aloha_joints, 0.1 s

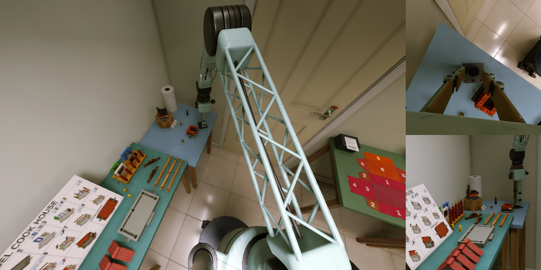R joints -34 66 84 0 30 -81, 760 497 47, 0 -1 -100, -90 -43 1, 55. Torso joints 255. Camera 48 236 944, 53 20 -82, 35 -94 0
[-0.600, 1.159, 1.466, -0.007, 0.522, -1.411, 0.31, 0.255]

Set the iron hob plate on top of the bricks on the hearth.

[-0.600, 1.175, 1.460, -0.008, 0.510, -1.410, 0.31, 0.255]
